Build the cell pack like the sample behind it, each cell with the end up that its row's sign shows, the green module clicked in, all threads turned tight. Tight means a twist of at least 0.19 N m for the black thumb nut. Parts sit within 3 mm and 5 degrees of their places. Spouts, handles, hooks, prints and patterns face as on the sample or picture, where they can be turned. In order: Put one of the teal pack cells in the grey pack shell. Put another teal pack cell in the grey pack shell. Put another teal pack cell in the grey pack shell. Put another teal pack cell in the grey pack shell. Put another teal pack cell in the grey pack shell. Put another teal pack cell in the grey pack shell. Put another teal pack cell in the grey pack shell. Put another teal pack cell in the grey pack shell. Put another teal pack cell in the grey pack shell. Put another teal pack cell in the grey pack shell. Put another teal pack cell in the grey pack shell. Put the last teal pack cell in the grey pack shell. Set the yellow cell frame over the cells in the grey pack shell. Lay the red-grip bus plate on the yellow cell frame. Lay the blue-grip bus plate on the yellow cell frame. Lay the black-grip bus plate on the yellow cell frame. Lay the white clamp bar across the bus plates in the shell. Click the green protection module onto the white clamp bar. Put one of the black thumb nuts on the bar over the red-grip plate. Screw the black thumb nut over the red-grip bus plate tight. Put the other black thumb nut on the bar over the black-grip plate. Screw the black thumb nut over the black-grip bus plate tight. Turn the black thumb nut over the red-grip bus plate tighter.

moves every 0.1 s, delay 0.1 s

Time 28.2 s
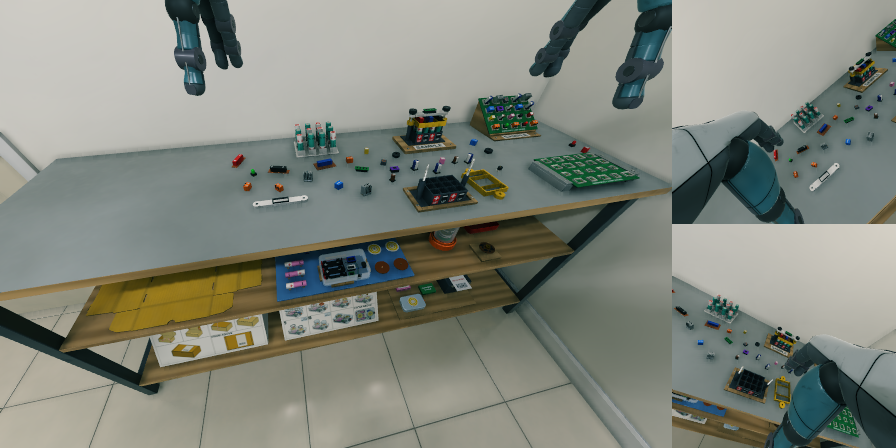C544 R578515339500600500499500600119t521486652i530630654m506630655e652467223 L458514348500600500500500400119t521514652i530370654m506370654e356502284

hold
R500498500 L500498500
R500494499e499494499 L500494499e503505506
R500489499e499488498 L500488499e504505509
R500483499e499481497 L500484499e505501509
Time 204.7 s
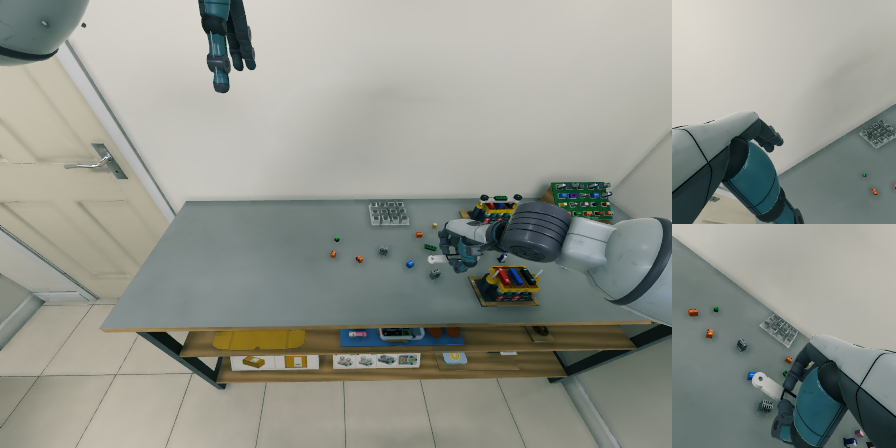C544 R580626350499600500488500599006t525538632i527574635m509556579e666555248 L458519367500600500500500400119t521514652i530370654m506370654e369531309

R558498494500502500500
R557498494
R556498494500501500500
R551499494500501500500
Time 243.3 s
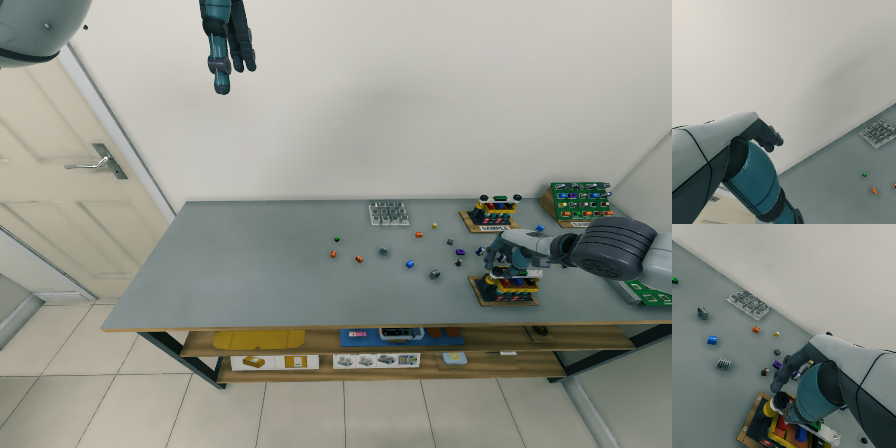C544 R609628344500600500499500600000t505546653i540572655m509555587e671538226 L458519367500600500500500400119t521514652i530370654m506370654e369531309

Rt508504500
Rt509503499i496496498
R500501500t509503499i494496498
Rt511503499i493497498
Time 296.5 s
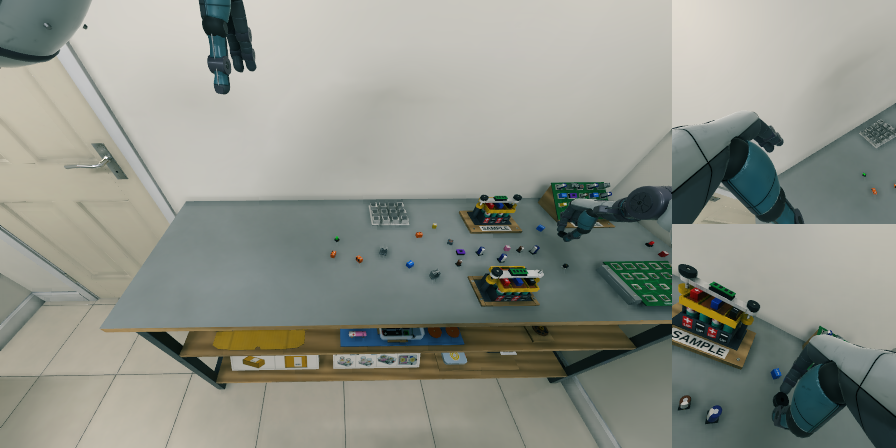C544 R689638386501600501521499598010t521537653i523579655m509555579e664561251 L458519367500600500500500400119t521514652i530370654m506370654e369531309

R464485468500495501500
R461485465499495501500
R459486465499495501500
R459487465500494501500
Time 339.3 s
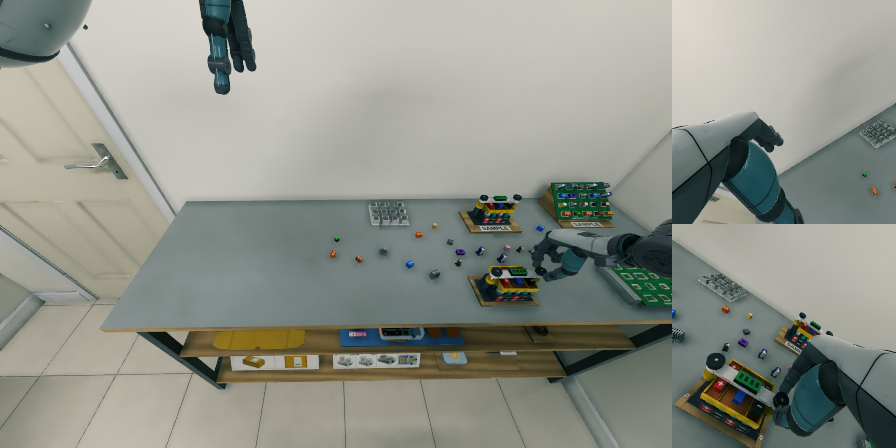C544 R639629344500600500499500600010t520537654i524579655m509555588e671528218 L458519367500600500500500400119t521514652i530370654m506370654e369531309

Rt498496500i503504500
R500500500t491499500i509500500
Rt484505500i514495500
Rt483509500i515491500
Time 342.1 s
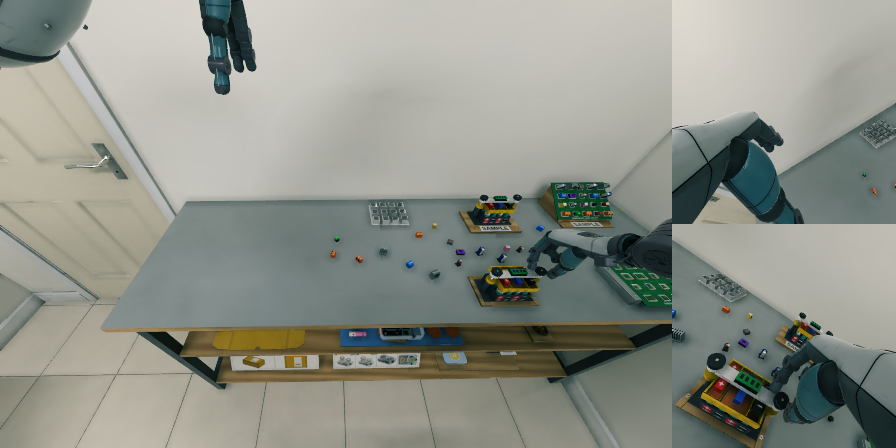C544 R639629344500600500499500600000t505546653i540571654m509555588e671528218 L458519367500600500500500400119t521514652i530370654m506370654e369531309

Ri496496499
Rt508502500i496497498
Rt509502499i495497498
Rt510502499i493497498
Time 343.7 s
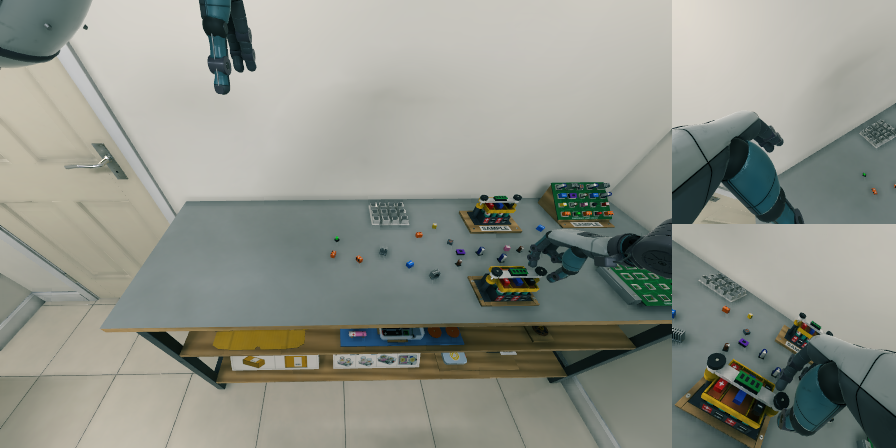C544 R639629344500600500499500600011t508536654i536580655m509555588e671528218 L458519367500600500500500400119t521514652i530370654m506370654e369531309

Rt501510499i501491499
Rt506510499i495491498
Rt507508499i494492498
Rt507504500i495496499
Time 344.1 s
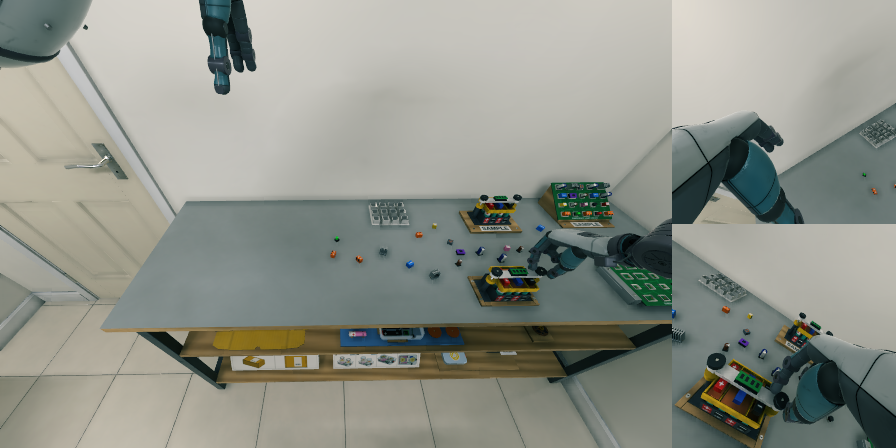C544 R639629344500600500499500600000t505546653i539570654m509555588e671528218 L458519367500600500500500400119t521514652i530370654m506370654e369531309

Rt508503500
Rt509502499i495497498
Rt510502499i494497498
Rt511503499i493497498
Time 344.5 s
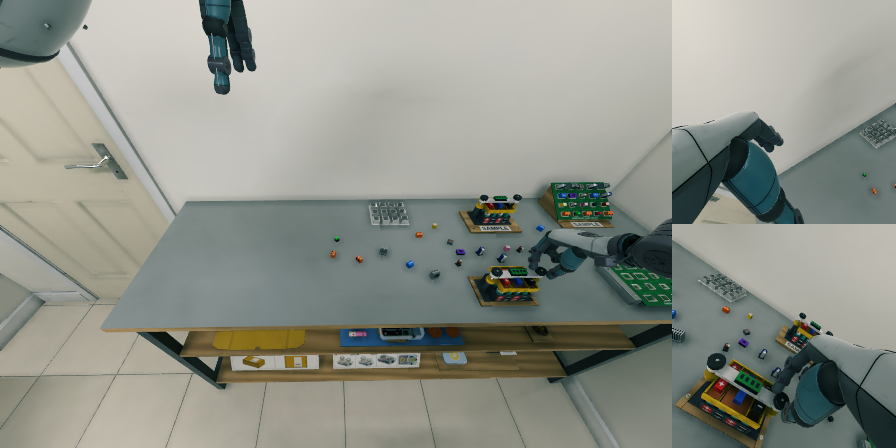C544 R639629344500600500499500600001t508543653i536573655m509555588e671528218 L458519367500600500500500400119t521514652i530370654m506370654e369531309

Rt512504499i493496498
Rt512505498i493495498
Rt511506498i494494498
hold
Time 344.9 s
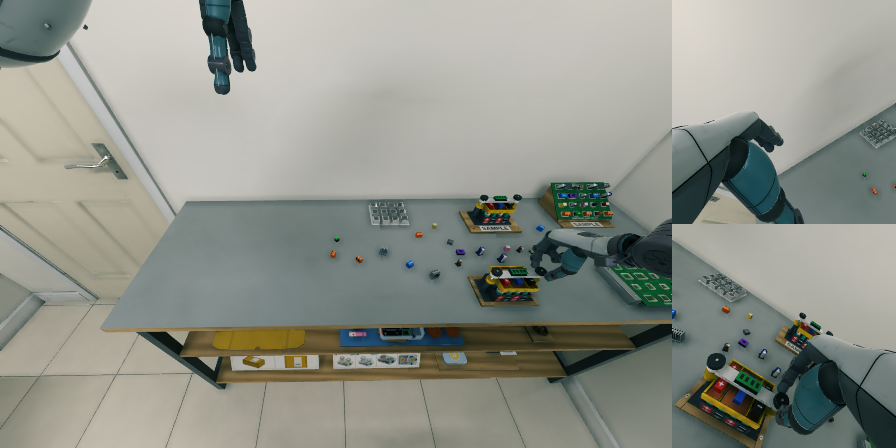C544 R639629344500600500499500600008t517538654i527578655m509555588e671528218 L458519367500600500500500400119t521514652i530370654m506370654e369531309

Rt504498500i498503500
Rt502495500i500505500
Rt499496500i502505500
Rt492499500i507501500
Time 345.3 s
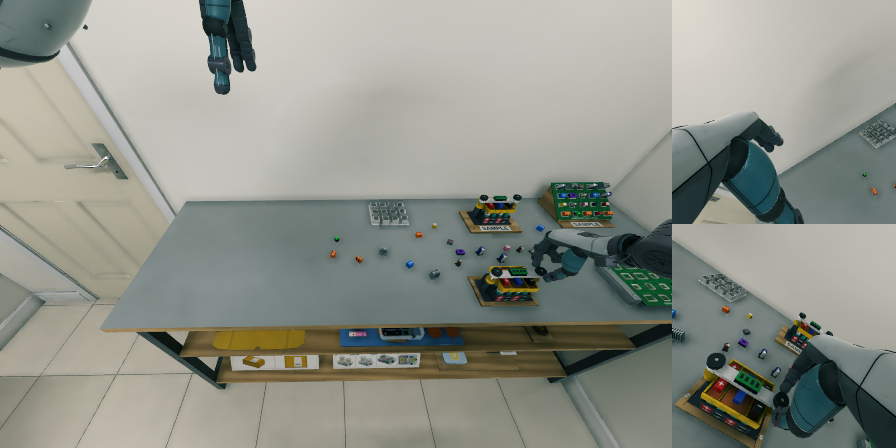C544 R639629344500600500499500600014t521534654i524582655m509555588e671528218 L458519367500600500500500400119t521514652i530370654m506370654e369531309

Rt485504500i513496500
Rt483508500i515492500
Rt488510499i511491499
Rt497510499i503492499
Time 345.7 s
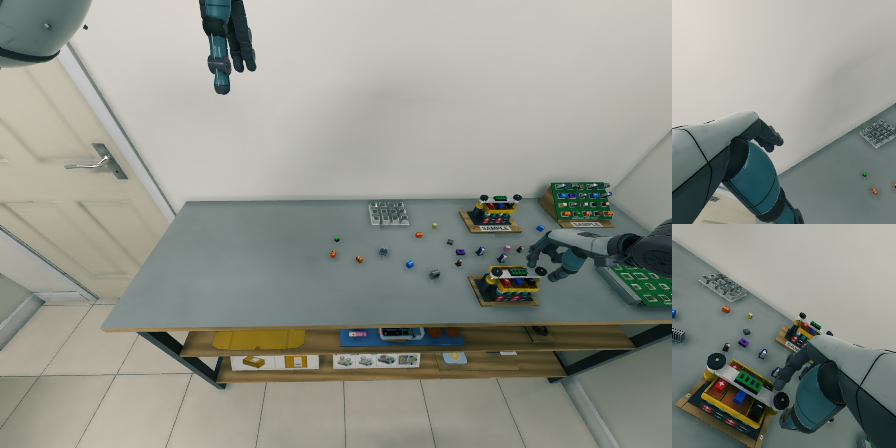C544 R639629344500600500499500600008t505538654i539578655m509555588e671528218 L458519367500600500500500400119t521514652i530370654m506370654e369531309

Rt505510499i497491498
Rt508509500i495491498
Rt508504500i496494499
Ri496496499
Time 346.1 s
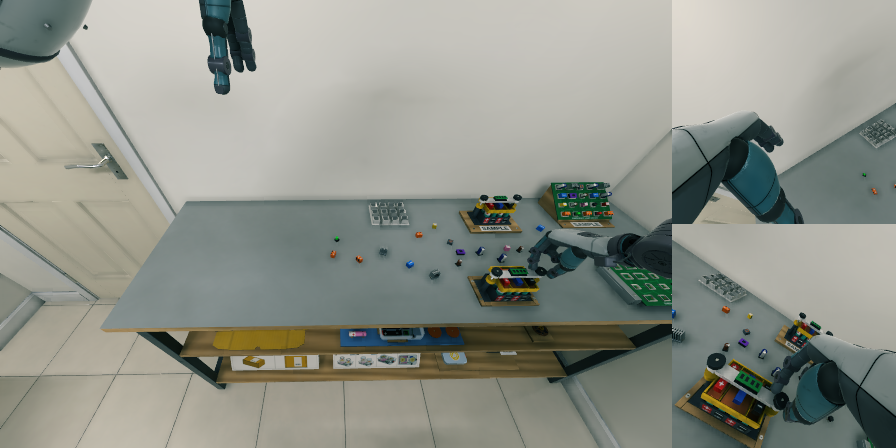C544 R639629344500600500499500600000t506546653i539571654m509555588e671528218 L458519367500600500500500400119t521514652i530370654m506370654e369531309

Rt508502499i495497498
Rt509502499i494497498
Rt511502499i493497498
Rt512503499i493497498
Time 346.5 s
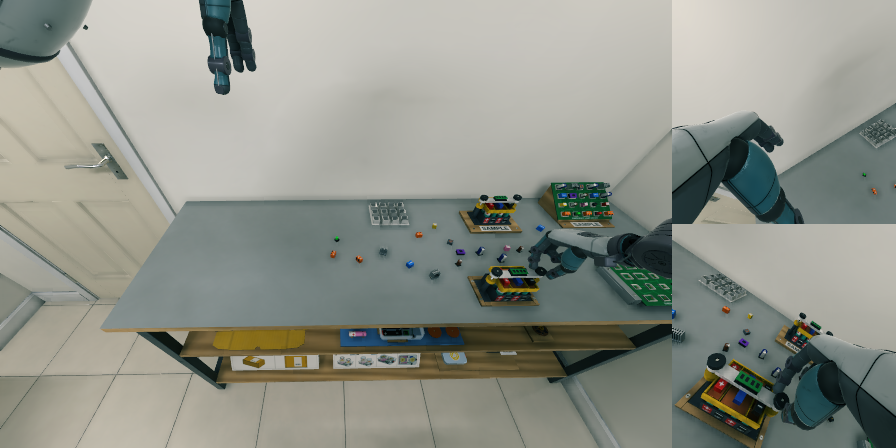C544 R639629344500600500499500600001t508543653i534574655m509555588e671528218 L458519367500600500500500400119t521514652i530370654m506370654e369531309

Rt513504499i493496498
Rt513506499i494495498
Ri495494498
Rt506498500i497502500
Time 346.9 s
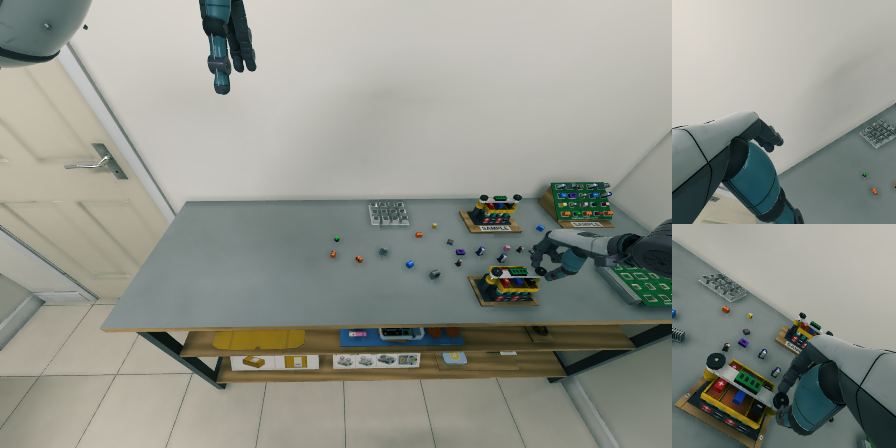C544 R639629344500600500499500600008t516538653i526578655m509555588e671528218 L458519367500600500500500400119t521514652i530370654m506370654e369531309

Rt504495500i499504500
Rt503494500i501505500
Rt496497500i505503500
Rt488502500i511499500
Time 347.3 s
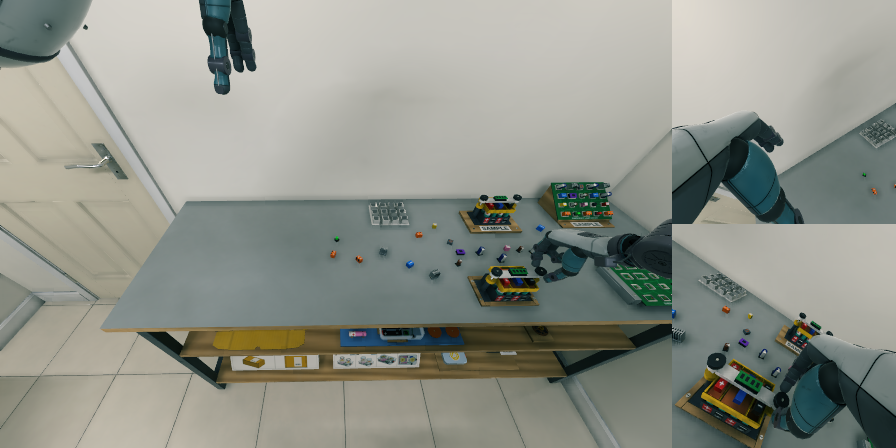C544 R639629344500600500499500600015t521533654i524583655m509555588e671528218 L458519367500600500500500400119t521514652i530370654m506370654e369531309

Rt483507500i515493500
Rt485510500i513491500
Rt493510499i506491499
Rt502510500i499491499
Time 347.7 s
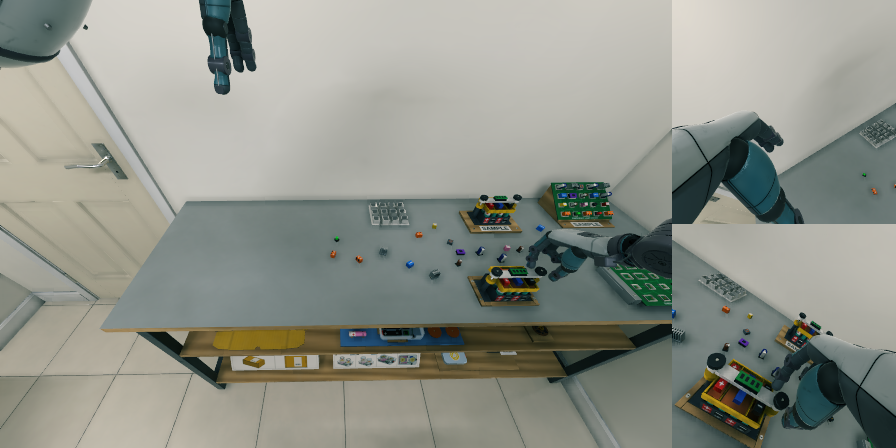C544 R639629344500600500499500600006t503540654i541576655m509555588e671528218 L458519367500600500500500400119t521514652i530370654m506370654e369531309

Rt508510499i495491498
Rt509505500
Ri496496499
Rt508502500i496496499
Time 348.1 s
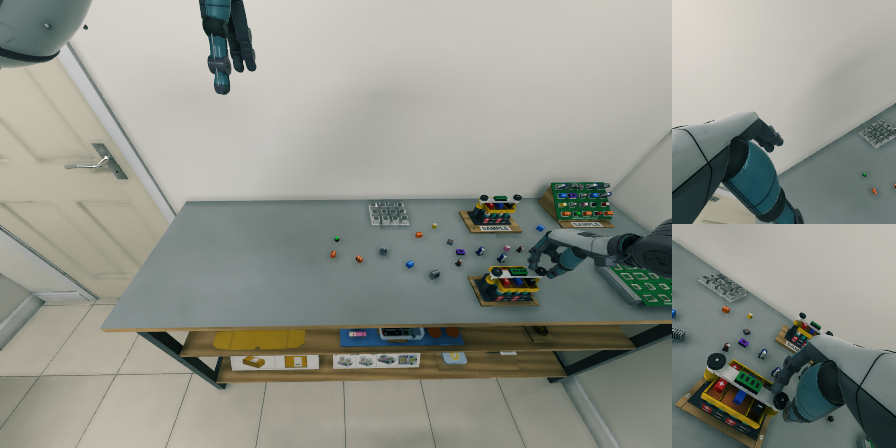C544 R639629344500600500499500600000t506546653i538571654m509555588e671528218 L458519367500600500500500400119t521514652i530370654m506370654e369531309

Rt509502499i495497498
Rt511502499i494497498
Rt512502499i493497498
Rt513503499i492497498
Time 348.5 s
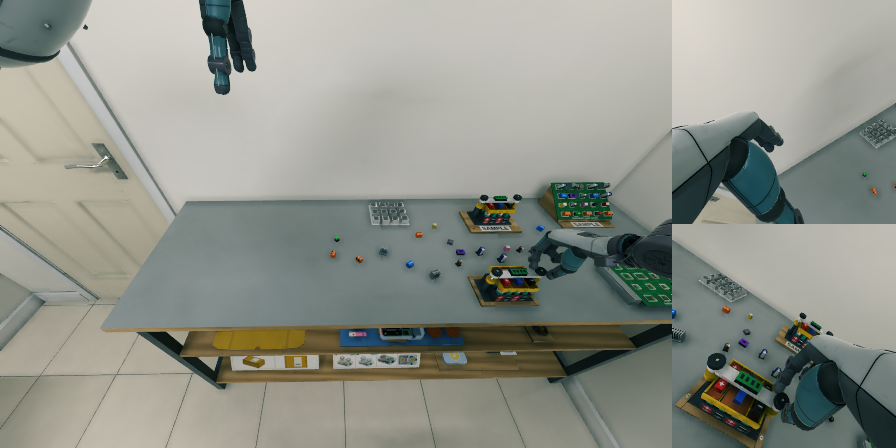C544 R639629344500600500499500600002t509542653i534574655m509555588e671528218 L458519367500600500500500400119t521514652i530370654m506370654e369531309

Rt513504499i493496498
Rt512506498i494495498
Rt508498500i496502500
Rt505496500i498504500
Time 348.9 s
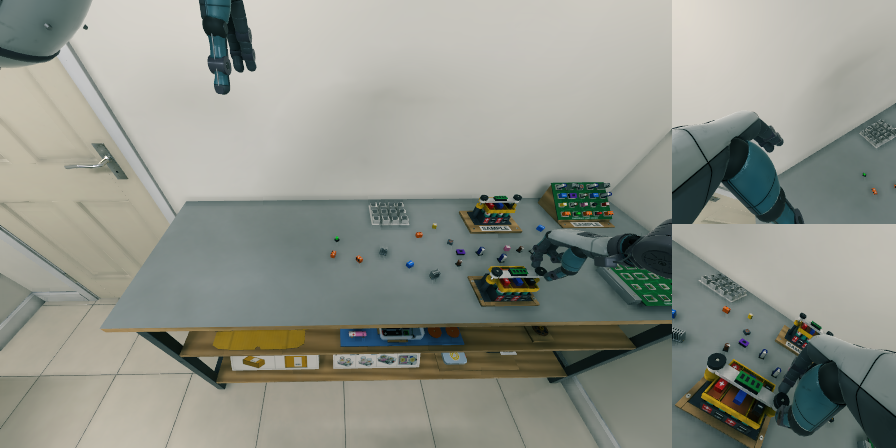C544 R639629344500600500499500600008t517538653i525578655m509555588e671528218 L458519367500600500500500400119t521514652i530370654m506370654e369531309

Rt503495500i499505500
Rt498496500i502503500
Rt491500500i509500500
Rt485505500i514495500
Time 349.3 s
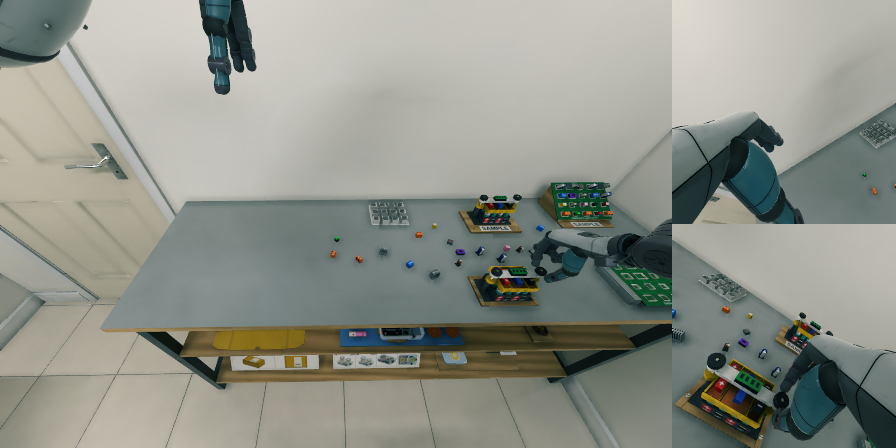C544 R639629344500600500499500600016t519533653i525583655m509555588e671528218 L458519367500600500500500400119t521514652i530370654m506370654e369531309

Rt484509500i515492500
Rt490510500i510491500
Rt499510500i502491499
Rt506510499i496491498
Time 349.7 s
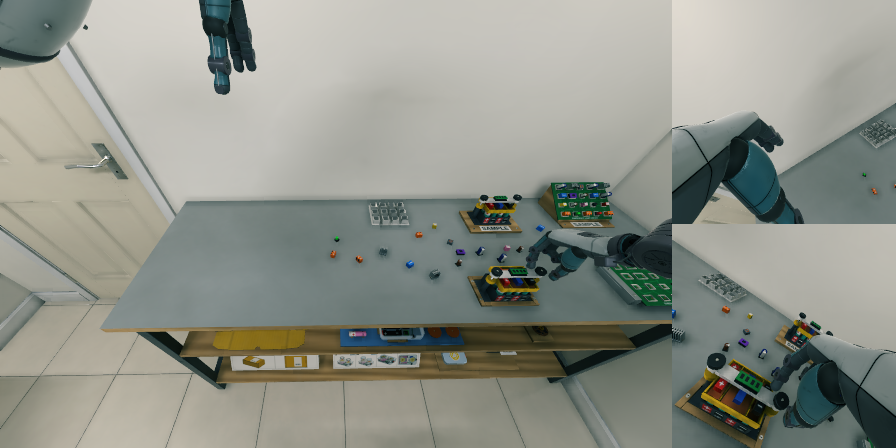C544 R639629344500600500499500600003t502541654i541575655m509555588e671528218 L458519367500600500500500400119t521514652i530370654m506370654e369531309

Rt508509499i494491498
Rt507504500i495495499
Rt507503500i496496498
Rt509502500i496497498
Rt510502499i494497498
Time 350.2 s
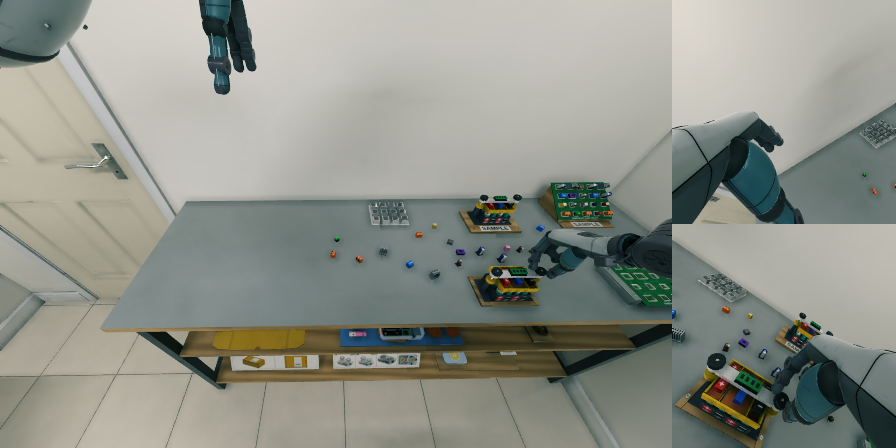C544 R639629344500600500499500600000t506545653i537571655m509555588e671528218 L458519367500600500500500400119t521514652i530370654m506370654e369531309

Rt512502499i493497498
Rt513502499i492497498
Rt514503499i493496498
Rt514505499i494495498
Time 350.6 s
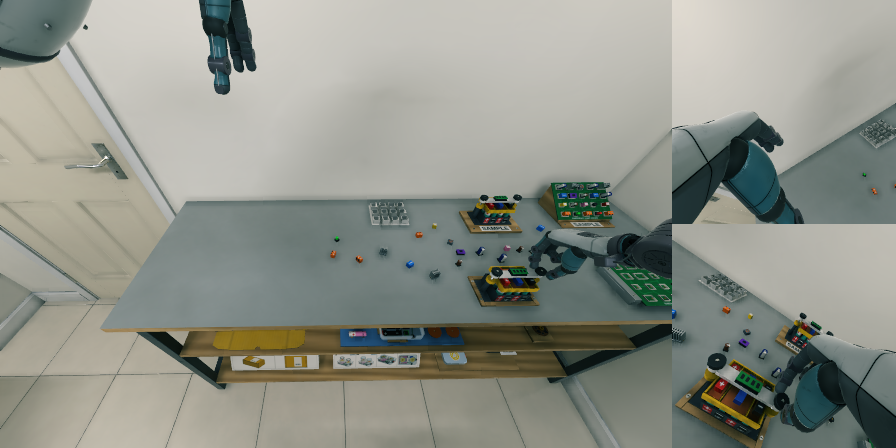C544 R639629344500600500499500600004t510541653i531576655m509555588e671528218 L458519367500600500500500400119t521514652i530370654m506370654e369531309

Ri496494498
Rt507505499i498495499
Rt505499499i499501499
Rt504495500i499505500
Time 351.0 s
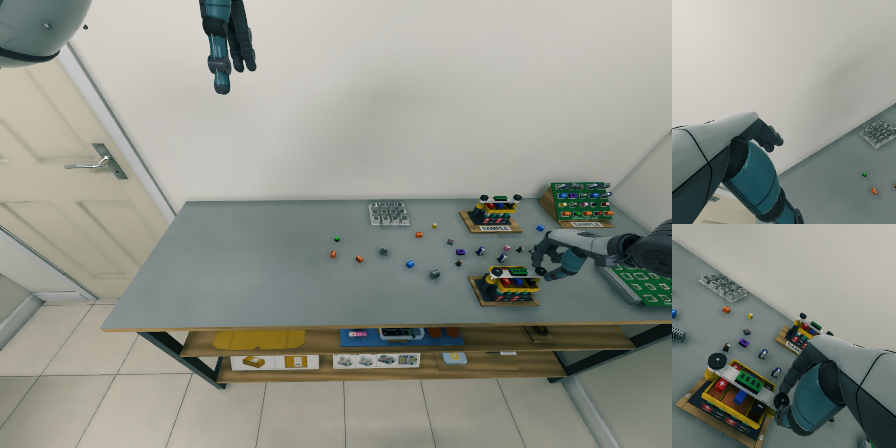C544 R639629344500600500499500600008t517538653i524578655m509555588e671528218 L458519367500600500500500400119t521514652i530370654m506370654e369531309

Rt504495500
hold
hold
hold
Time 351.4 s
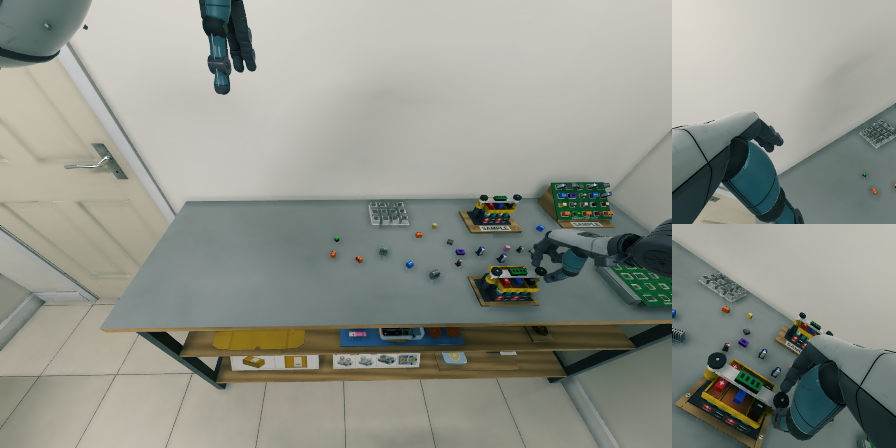C544 R639629344500600500499500600016t521533653i523583655m509555588e671528218 L458519367500600500500500400119t521514652i530370654m506370654e369531309

hold
Rm500500502
Ri499501500m500499505
hold
Rt500499500i499502500
Rt500491502i500511502m499498509
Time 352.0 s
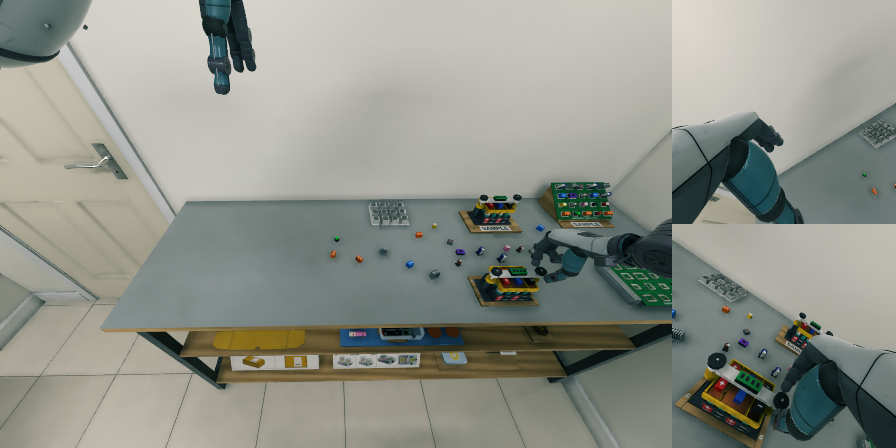C544 R639629344500600500499500600016t521533653i523584655m509554592e671528218 L458519367500600500500500400119t521514652i530370654m506370654e369531309

Rt500480503i502521503m498507532
Rt500466501i506531501m497544556
Rt501464498i509533498m497569552
Ri507522497m501561530
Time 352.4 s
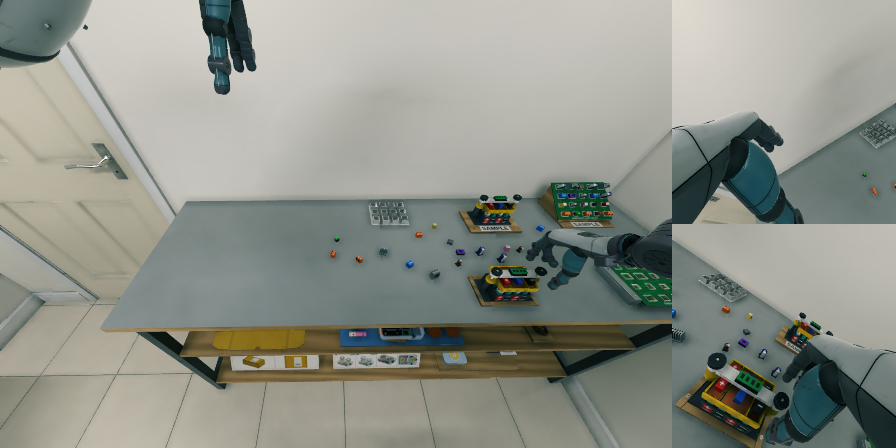C544 R639629344500600500499500600063t521508656i526610657m506573638e671528218 L458519367500600500500500400119t521514652i530370654m506370654e369531309

Rt500485497i506511498m503534507
Ri503506498m503517499
Ri502504499m502510499
hold
